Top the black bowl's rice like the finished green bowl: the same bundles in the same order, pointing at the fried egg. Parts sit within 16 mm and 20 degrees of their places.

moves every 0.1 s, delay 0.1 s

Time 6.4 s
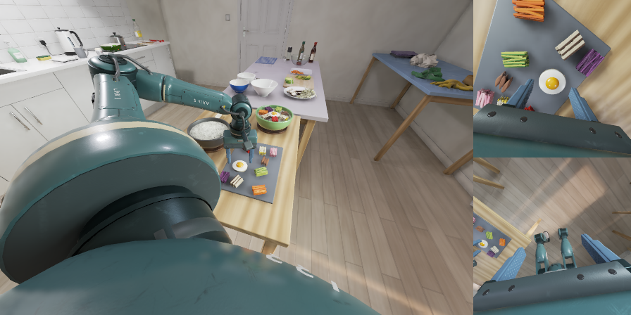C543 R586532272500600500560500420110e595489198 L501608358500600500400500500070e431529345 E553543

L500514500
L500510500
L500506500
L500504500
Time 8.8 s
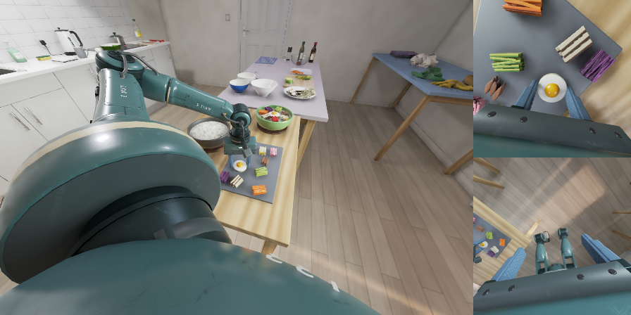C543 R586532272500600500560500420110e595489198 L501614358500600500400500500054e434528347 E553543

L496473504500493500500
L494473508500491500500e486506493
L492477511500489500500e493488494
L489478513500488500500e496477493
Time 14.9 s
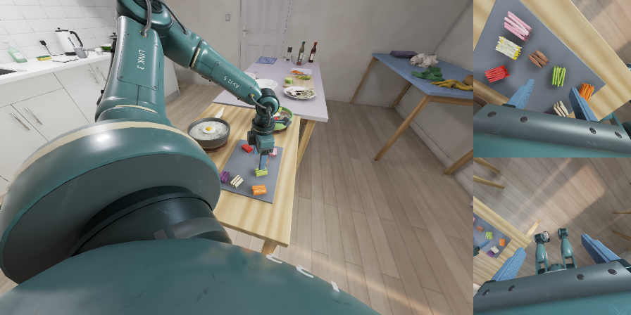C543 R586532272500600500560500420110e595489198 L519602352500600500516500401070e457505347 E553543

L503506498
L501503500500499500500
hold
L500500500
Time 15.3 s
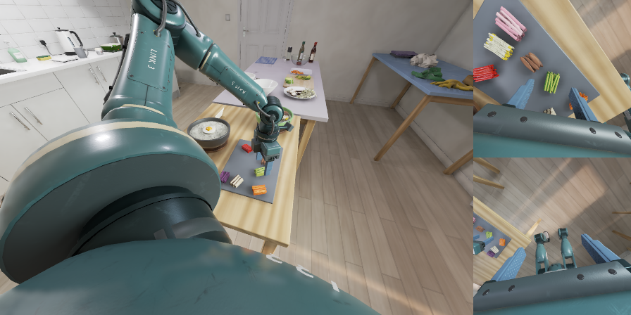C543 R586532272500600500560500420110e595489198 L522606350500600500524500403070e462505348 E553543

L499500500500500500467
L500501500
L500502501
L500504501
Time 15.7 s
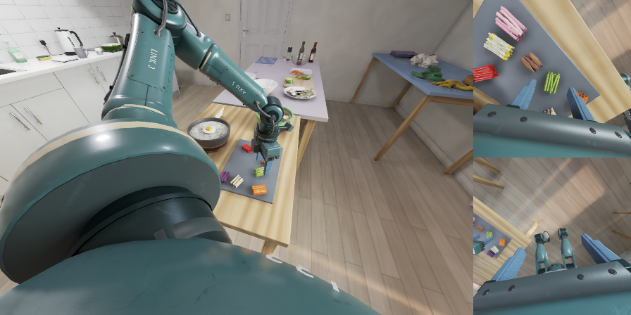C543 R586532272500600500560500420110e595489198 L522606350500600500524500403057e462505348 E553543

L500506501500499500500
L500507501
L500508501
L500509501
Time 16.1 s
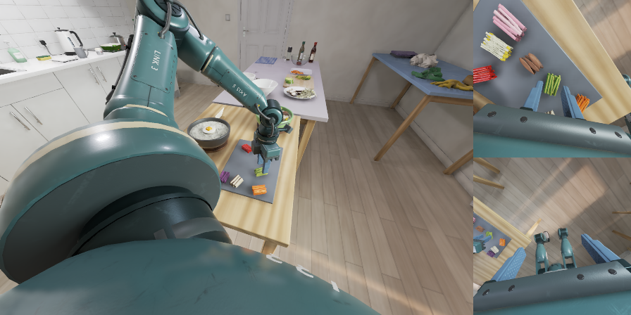C543 R586532272500600500560500420110e595489198 L522608351500600500525500403037e463506348 E553543

L500511500
L500510500
L500507500
L501504500
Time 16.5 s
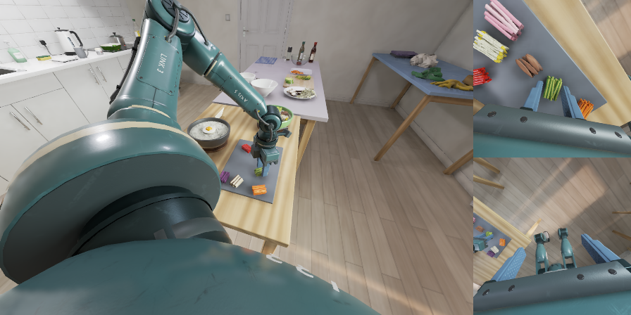C543 R586532272500600500560500420110e595489198 L522613351500600500525500403037e465507349 E553543

L500503500
L500502500
hold
hold
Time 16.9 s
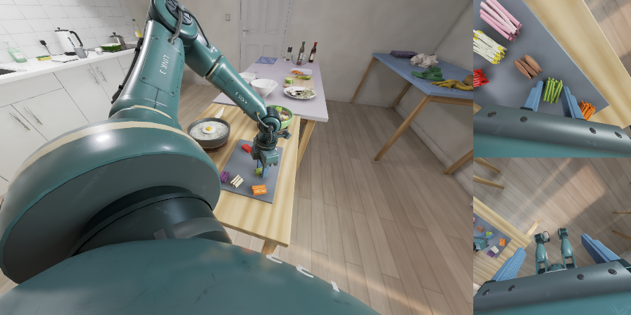C543 R586532272500600500560500420110e595489198 L522614351500600500525500403037e466508349 E553543

L500500500500500500497
L500500500500500500496
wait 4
L500500500500500500497
hold
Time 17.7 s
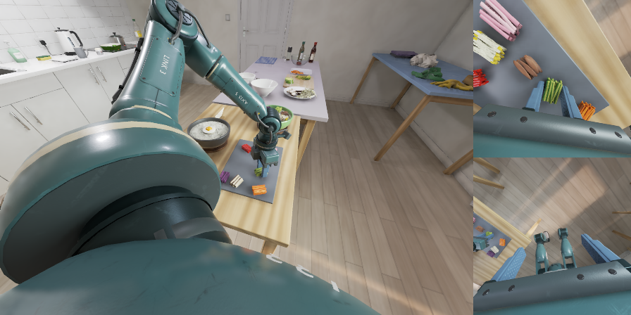C543 R586532272500600500560500420110e595489198 L522614351500600500525500403030e466508349 E553543

L500500500500500500497
hold
L500499500
L500495500
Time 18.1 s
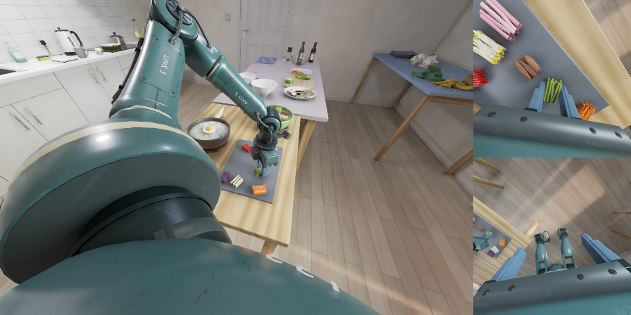C543 R586532272500600500560500420110e595489198 L522614351500600500525500403027e466508349 E553543

L499488500
L494478506499498500500
L489469515499494500500
L481468527500491500500
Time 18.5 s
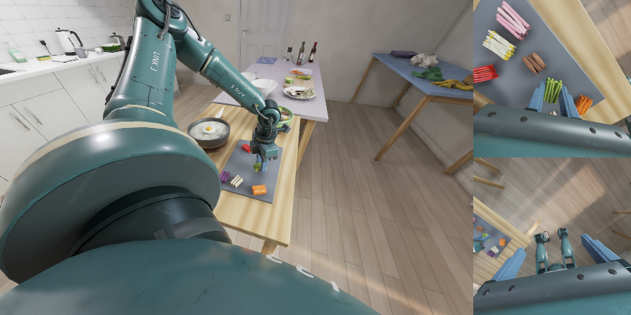C543 R586532272499600500560500420110e595489198 L520607353500600500528500404027e462506348 E553543

L472471537500488500500
L468477543500487500500
L466481546500487500500
L465485547500486501500
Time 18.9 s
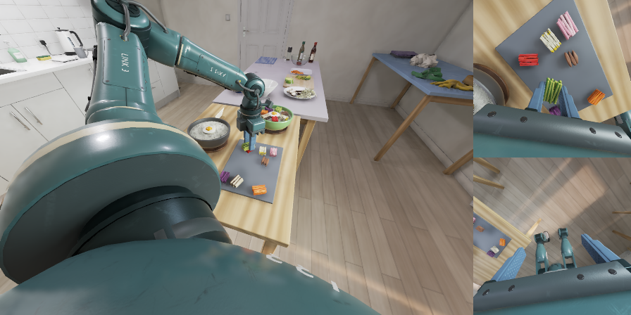C543 R586532272499600500560500420110e595489198 L508595369501600499544499410027e446507345 E553543

L465488547501486501500
L465491548501487501500
L464493549500487501500
L464496548500486501500
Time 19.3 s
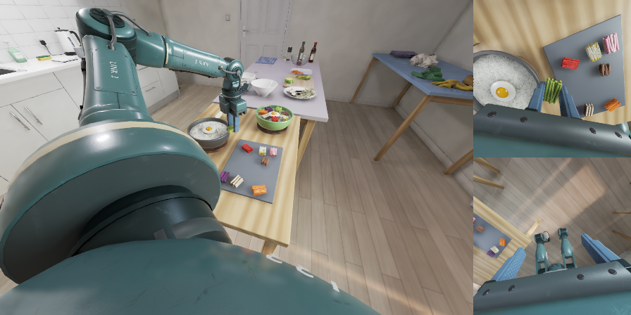C543 R586532272499600500560500420110e595489198 L493590390501600499562499421027e438512344 E553543

L465500547501486500500
L470505541501486500500
L476509533500487501500
L485510521501489501500
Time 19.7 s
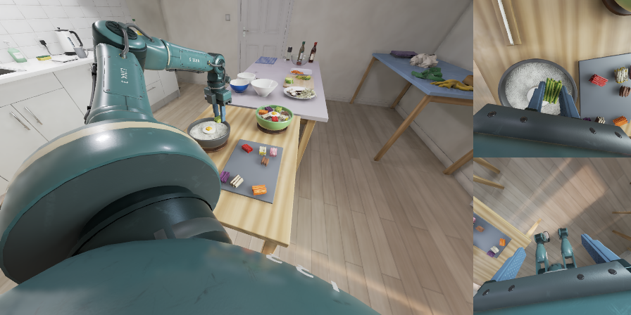C543 R586532272500600500560500420110e595489198 L478590409501600499577499436027e439516346 E553543

L493510511501492500500
L498507504501495500500
hold
hold
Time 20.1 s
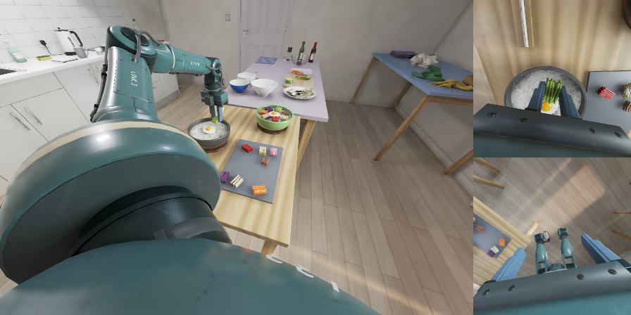C543 R586532272500600500560500420110e595489198 L475594413500600500584500445027e443518348 E553543

L500500500
hold
L500502500
L500504501
L500505501
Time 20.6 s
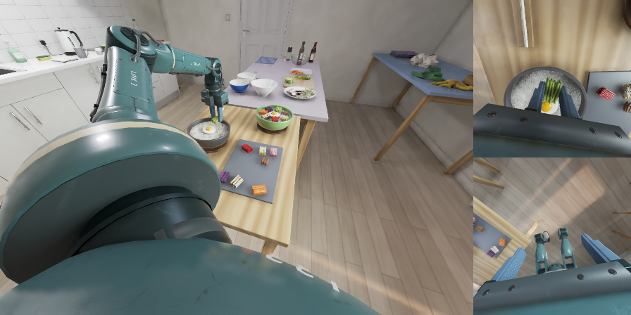C543 R586532272500600500560500420110e595489198 L475594413500600500583500445027e443518348 E553543

L501504501
L501504501
L500504501
L500505500
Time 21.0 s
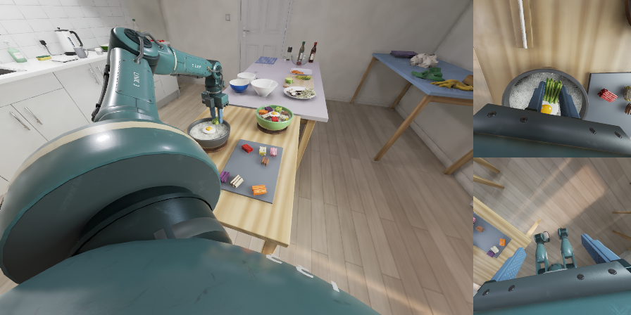C543 R586532272500600500560500420110e595489198 L475596414500600500583500445027e444519349 E553543

L500505500
L500505500
L500505500
L500504500
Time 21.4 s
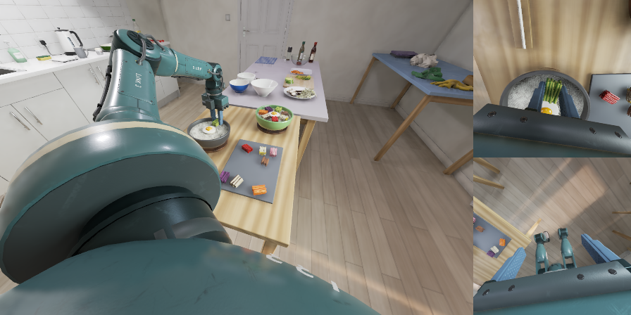C543 R586532272500600500560500420110e595489198 L475598414500600500583500445027e444520349 E553543

L500503500
L500502500
hold
hold
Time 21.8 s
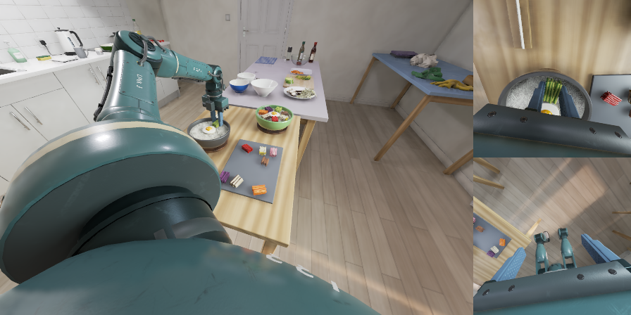C543 R586532272500600500560500420110e595489198 L475600414500600500583500445027e444520349 E553543

L500500500499500500510
hold
hold
hold
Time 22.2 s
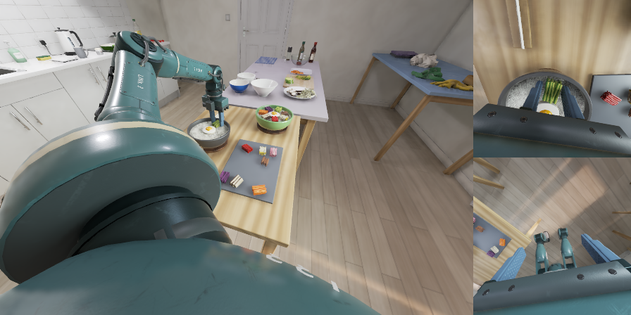C543 R586532272500600500560500420110e595489198 L475600414500600499583499445037e445520350 E553543

hold
L500495500
L500489499
L506483493
L515478486500499500500
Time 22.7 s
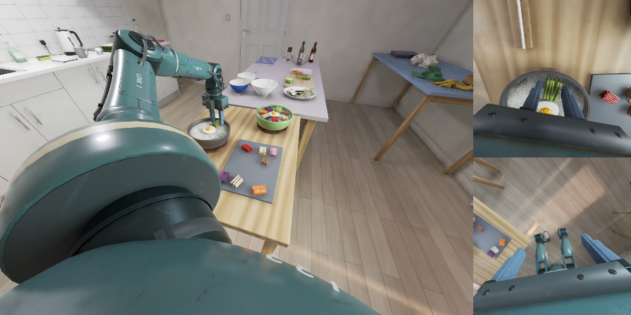C543 R586532272500600500560500420110e595489198 L476597413500600500583499445037e443518349 E553543

L526481476500498500500
L534490468500497501500
L538497464500497500500
L539502463500497500500
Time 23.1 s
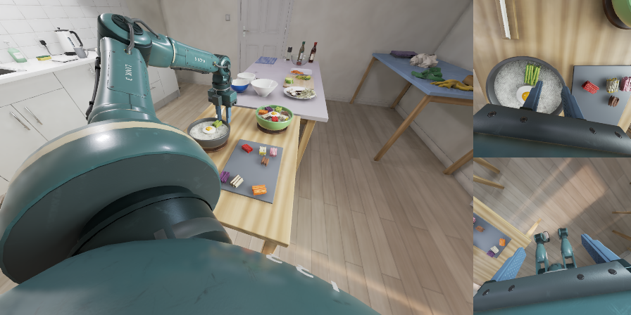C543 R586532272500600500560500420110e595489198 L486590404500600500585500447037e443513347 E553543

L538505463499497500500
L538507464499497500500
L539509465499496499500
L538512464499496499500e524493502
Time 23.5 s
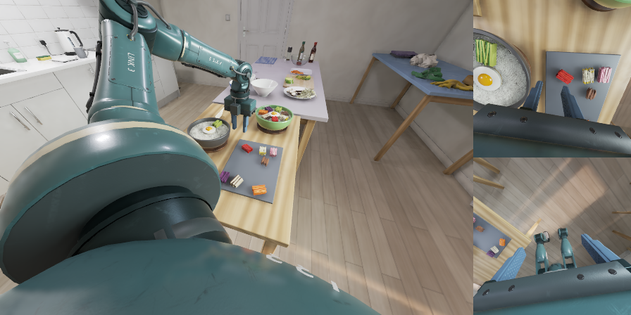C543 R586532272500600500560500420110e595489198 L503592388499600500587501451037e449506346 E553543

L537514465500497500500e527494502
L535516467500497500500e531494502
L530517471499497499500
L523517478499497499500
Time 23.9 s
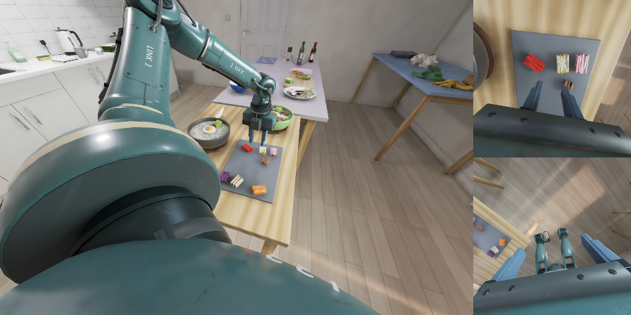C543 R586532272500600500560500420110e595489198 L520598372499600500590501456037e462503346 E553543

L515515486500497500500
L508511493
L503506498500499499500
hold
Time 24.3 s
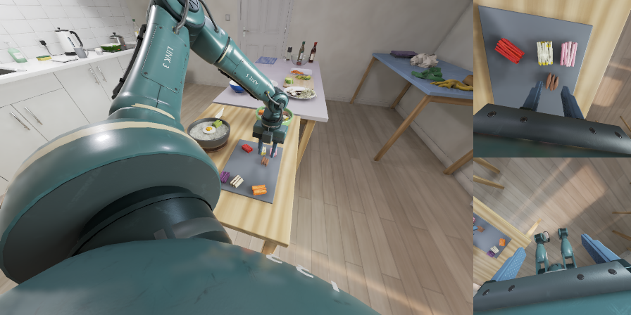C543 R586532272500600500560500420110e595489198 L527605365499600500591501459037e471503347 E553543

hold
hold
L499505501500498500500
L498511501500496500500
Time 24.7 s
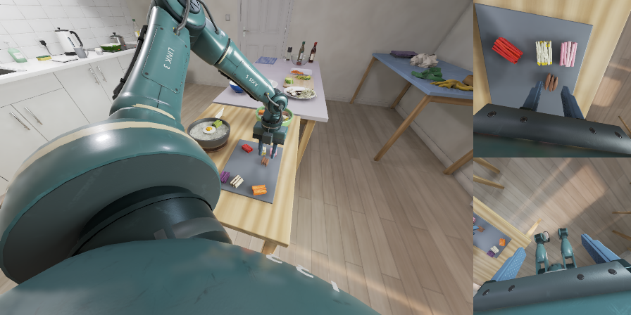C543 R586532272500600500560500420110e595489198 L527605365500600500592500460037e471503347 E553543

L499514501
L500514501
L500513500
L500510500
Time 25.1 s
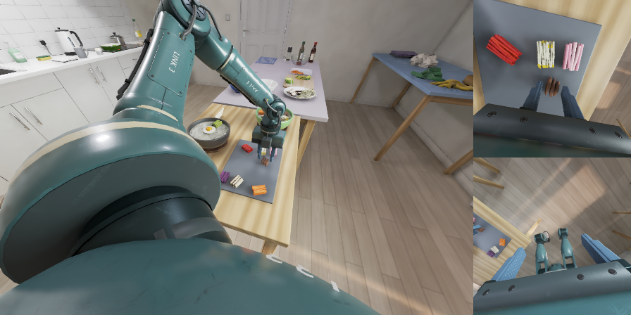C543 R586532272500600500560500420110e595489198 L527611366500600500593500463037e473506348 E553543

L500506500
L501503500
hold
L500500500
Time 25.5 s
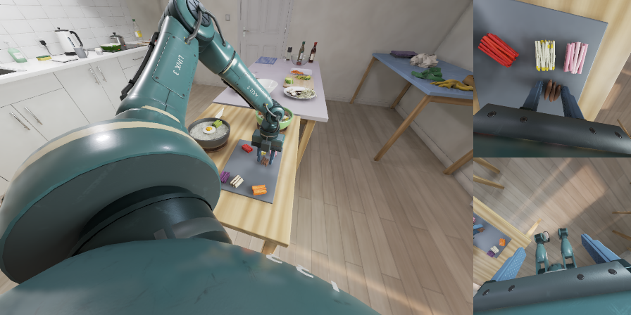C543 R586532272500600500560500420110e595489198 L527614366500600500593500463037e475507349 E553543

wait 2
L500500500500500500497
L500500500500500500496
hold
L500500500500500500497
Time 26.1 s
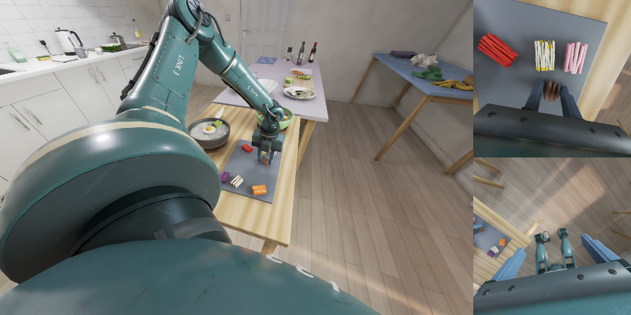C543 R586532272500600500560500420110e595489198 L527614366500600500593500463033e475507349 E553543

hold
L500500500500500500497
hold
L500500500500500500497
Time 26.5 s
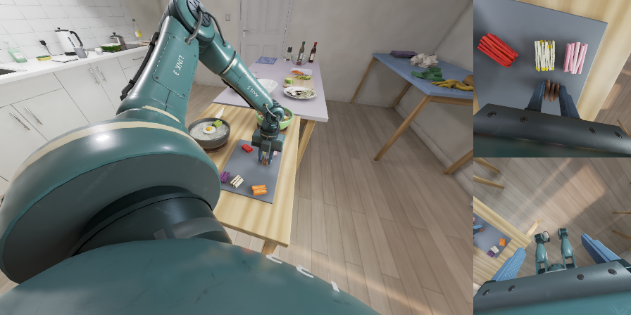C543 R586532272500600500560500420110e595489198 L527614366500600500593500463028e475507349 E553543

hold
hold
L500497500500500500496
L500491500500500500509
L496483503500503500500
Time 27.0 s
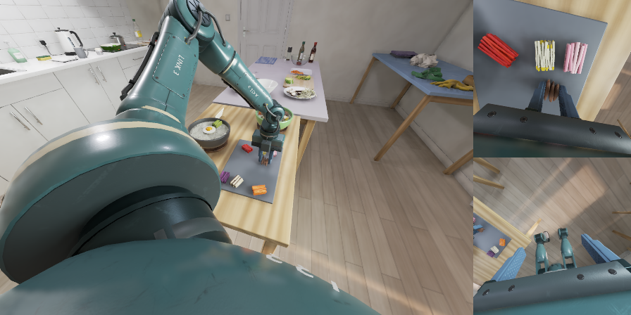C543 R586532272500600500560500420110e595489198 L527614366500600500593500463027e474507348 E553543

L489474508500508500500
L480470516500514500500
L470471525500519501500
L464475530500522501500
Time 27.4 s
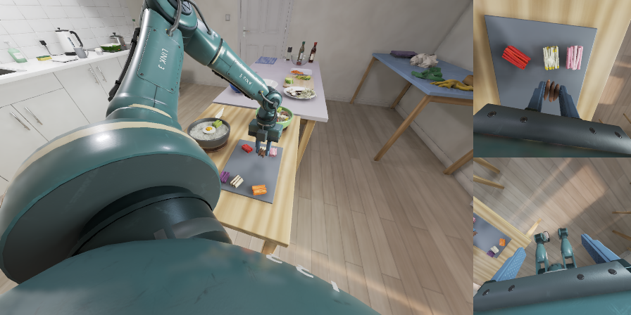C543 R586532272499600500560500420110e595489198 L520602371500600500586499449028e460504347 E553543

L461479532501524500500
L460482533501524500500
L460485534501524501500
L459489534501524501500
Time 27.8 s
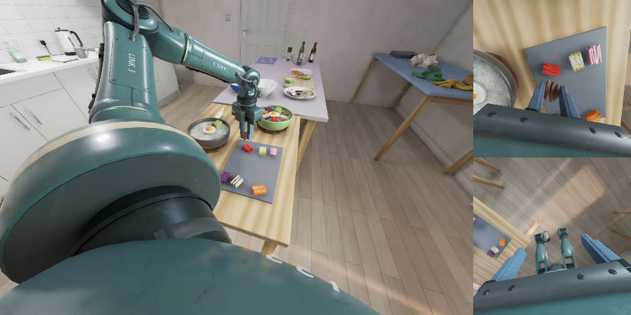C543 R586532272499600500560500420110e595489198 L505593383501600500566499425027e447508346 E553543

L459493534500524501500
L463498531500525501500
L470504526501525501500
L479509518501521500500
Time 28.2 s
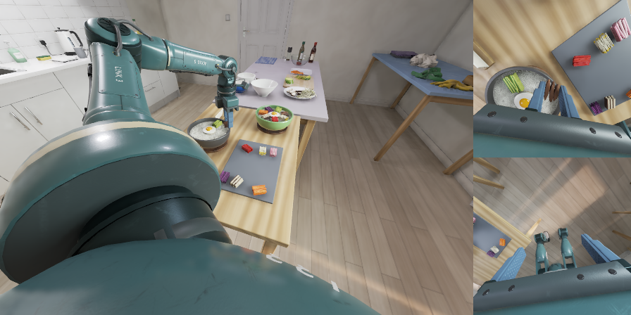C543 R586532272499600500560500420110e595489198 L488590397500600499534499406027e437516345 E553543

L490511509501516500500
L497508503501511500500
hold
L500500500
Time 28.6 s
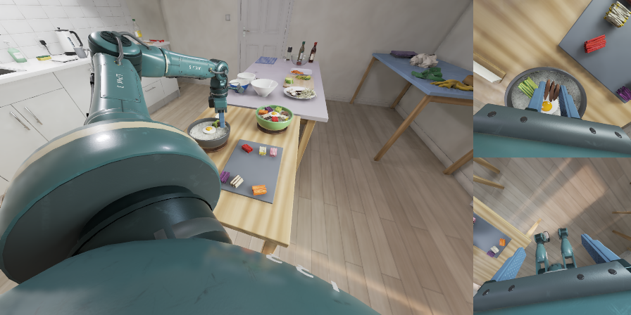C543 R586532272500600500560500420110e595489198 L482594402500600500509500400027e436520346 E553543

hold
hold
L500501500
L500503500
L501505500
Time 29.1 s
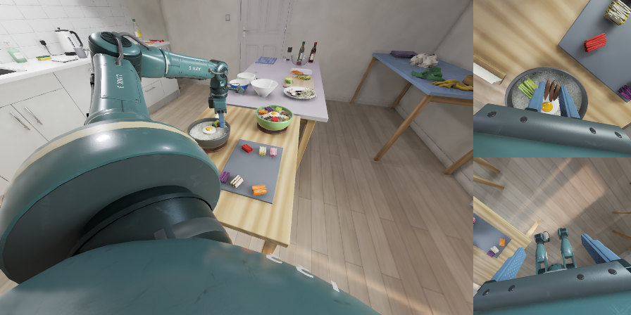C543 R586532272500600500560500420110e595489198 L482595402500600500508500400027e436520346 E553543

L501505500
L500504500
L500504500
L500505500
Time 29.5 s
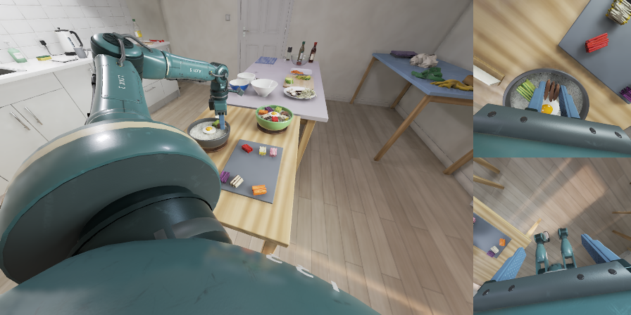C543 R586532272500600500560500420110e595489198 L482597402500600500509500400027e436520346 E553543

L500505500
L500504500
L500504500
L500505500
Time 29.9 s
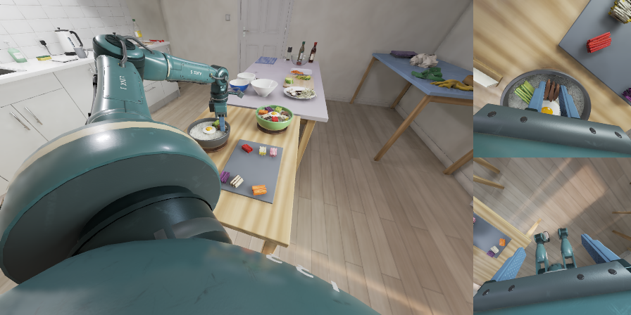C543 R586532272500600500560500420110e595489198 L482599402500600500509500400027e437521347 E553543

L500504500
L500503500
hold
L500500500
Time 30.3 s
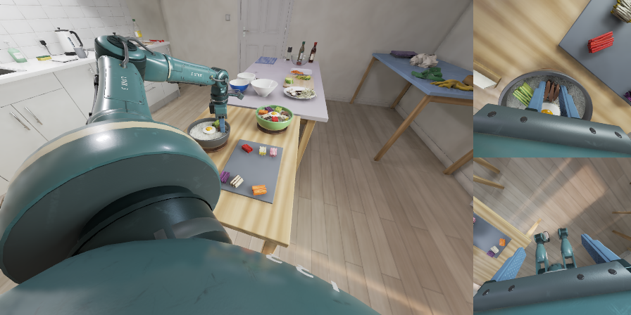C543 R586532272500600500560500420110e595489198 L482600402500600500509500400027e437521347 E553543

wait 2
L500500500500500501510
hold
L500500500500500500500
hold
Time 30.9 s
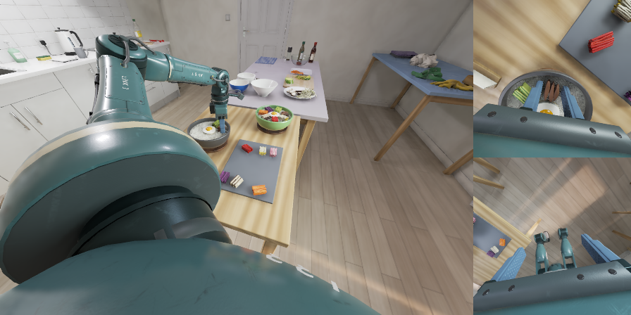C543 R586532272500600500560500420110e595489198 L482600402499600500509500400037e437521347 E553543

L500497500
L500492500
L504486498500497500500
L512480494500491500500
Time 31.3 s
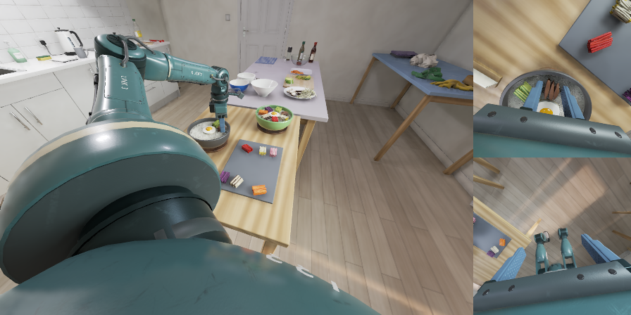C543 R586532272500600500560500420110e595489198 L482599402500600500509500400037e437521347 E553543

L522482489500483500500
L533489483499476500500
L539498479499473500500
L541503479500472500500
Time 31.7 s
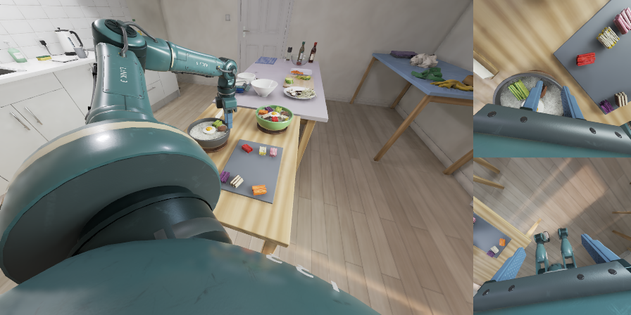C543 R586532272500600500560500420110e595489198 L491592398500600500532500405037e441514347 E553543

L541507479500471500500
L541510479499471499500
L539513480499471499500e532494503
L538516481500471500500
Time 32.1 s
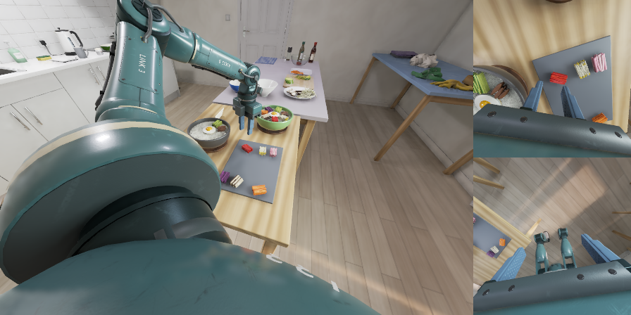C543 R586532272500600500560500420110e595489198 L509594389499600500569500428037e455507348 E553543

L533517483500471500500
L525517487500471499500
L517516492500474499500
L508513496500480499500
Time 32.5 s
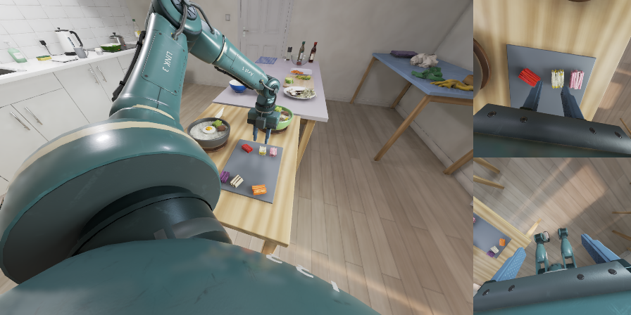C543 R586532272500600500560500420110e595489198 L524602381499600500594501465037e470505348 E553543

L503507499500487500500
L500503499
L500500500
hold
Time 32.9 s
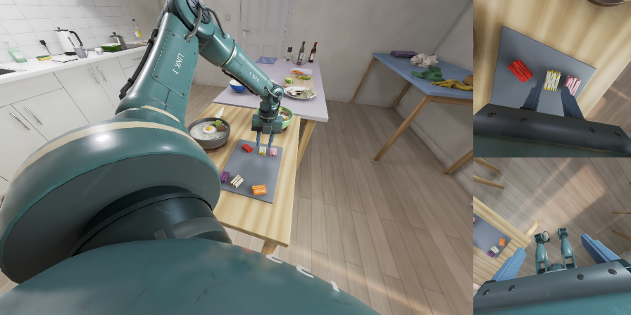C543 R586532272500600500560500420110e595489198 L526605380499600500599501485037e475506348 E553543

hold
hold
L499506500
L498511499500500499500
L499514499
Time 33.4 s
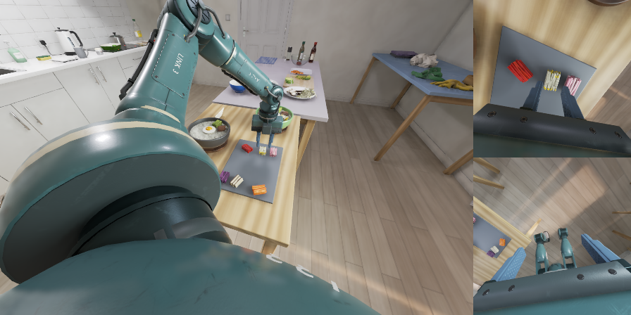C543 R586532272500600500560500420110e595489198 L526606380499600500599501484037e475506348 E553543

L499515500
L500512501
L500509500
L501506500
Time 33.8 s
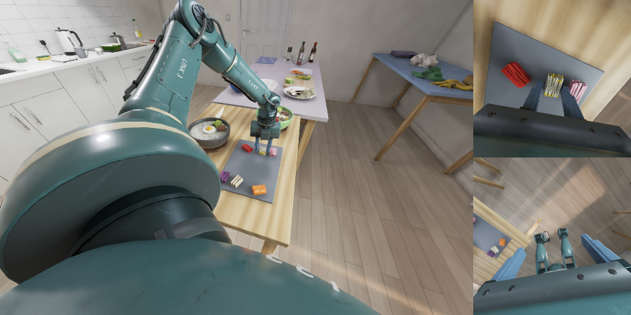C543 R586532272500600500560500420110e595489198 L525612380500600500599500484037e476509349 E553543

L500504500
hold
hold
hold
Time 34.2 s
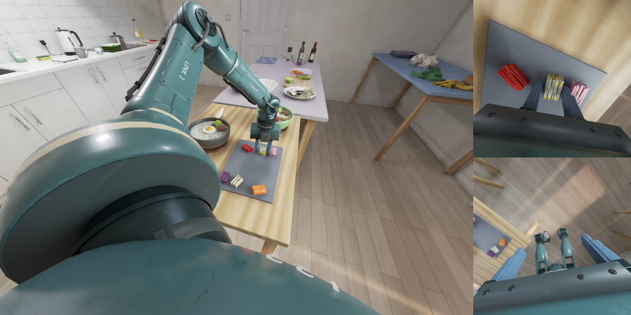C543 R586532272500600500560500420110e595489198 L526614380500600500599500484037e477510350 E553543

L500500500500500500497
L500500500500500500496
hold
L500500500500500500497
hold
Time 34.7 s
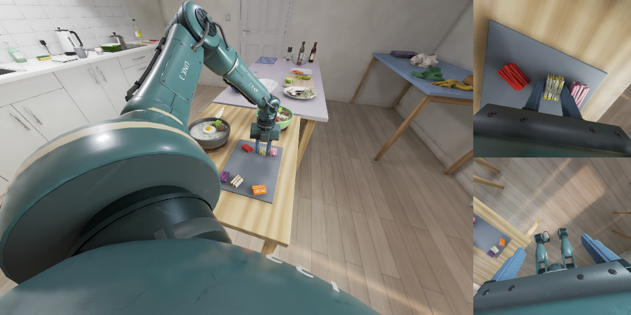C543 R586532272500600500560500420110e595489198 L526614380500600500599500484030e477510350 E553543

L500500500500500500497
hold
L500500500500500500497
L500496500
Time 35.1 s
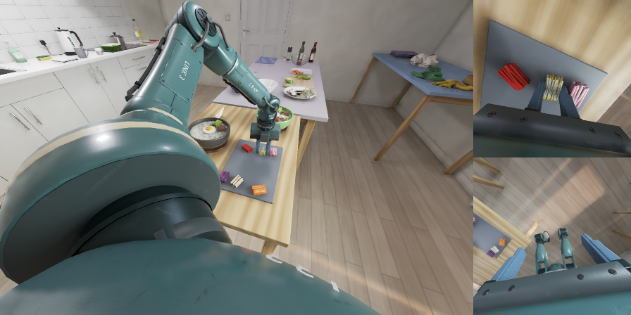C543 R586532272500600500560500420110e595489198 L526614380500600500599500484028e477510350 E553543

L500490500
L495481501499497500500
L487470503499492500500
L475465505500487500500
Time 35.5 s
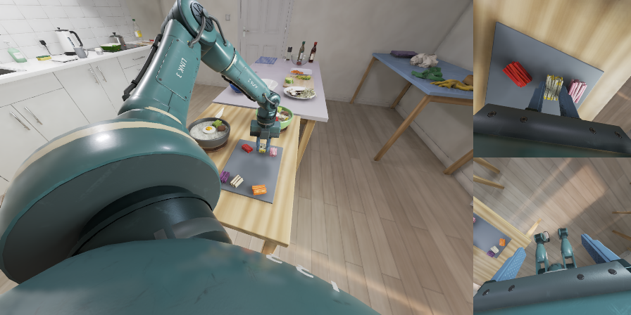C543 R586532272499600500560500420110e595489198 L525610380500600500599500486027e474508349 E553543

L461466508500481501500
L451471511500477501500
L447477512500476500500
L445483512500476500500
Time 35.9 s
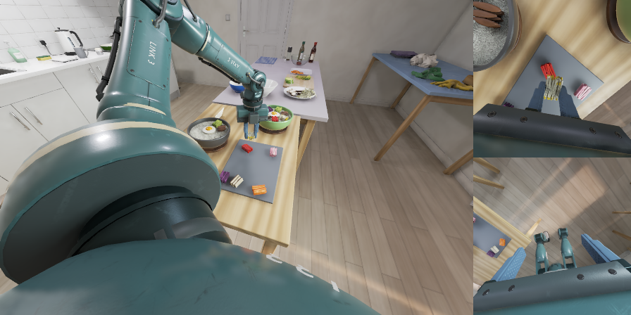C543 R586532272499600500560500420110e595489198 L509595384500600500599500513027e459499344 E553543

L444488512499476501500
L449496511499476501500
L457504510500476501500
L470509507500479501500
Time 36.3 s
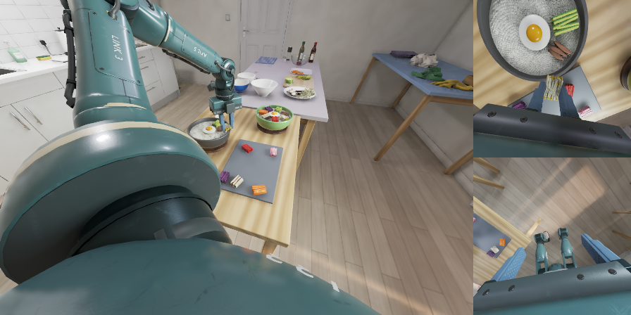C543 R586532272499600500560500420110e595489198 L486590388501600499588500548027e444497338 E553543

L485511504500484501500
L494509502500490501500
hold
hold
